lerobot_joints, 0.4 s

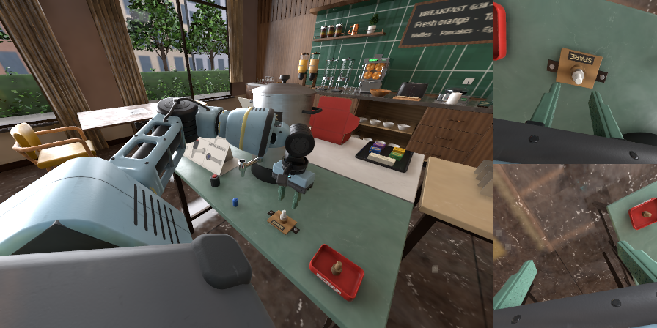R joints 154 27 -83 93 -59 108 -108, 448 -112 355, 0 0 -100, 0 100 0, 110. L joints -31 119 61 107 100 -81 55, 497 350 105, 1 1 -100, -23 97 1, 40. Torso joints 331. Camera 184 78 475, 43 74 -51, 86 -50 0
{"right_j1.pos": 154.4, "right_j2.pos": 27.3, "right_j3.pos": -83.3, "right_j4.pos": 92.8, "right_j5.pos": -58.9, "right_j6.pos": 108.5, "right_j7.pos": -107.6, "right_grip.pos": 100, "left_j1.pos": -31.0, "left_j2.pos": 119.3, "left_j3.pos": 60.9, "left_j4.pos": 106.6, "left_j5.pos": 100.3, "left_j6.pos": -81.5, "left_j7.pos": 55.3, "left_grip.pos": 36, "t1.pos": 330.9}

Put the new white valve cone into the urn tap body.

{"right_j1.pos": 154.4, "right_j2.pos": 27.3, "right_j3.pos": -83.3, "right_j4.pos": 92.8, "right_j5.pos": -59.0, "right_j6.pos": 108.5, "right_j7.pos": -107.6, "right_grip.pos": 100, "left_j1.pos": -31.5, "left_j2.pos": 118.8, "left_j3.pos": 60.3, "left_j4.pos": 106.6, "left_j5.pos": 99.7, "left_j6.pos": -80.7, "left_j7.pos": 54.8, "left_grip.pos": 36, "t1.pos": 330.9}
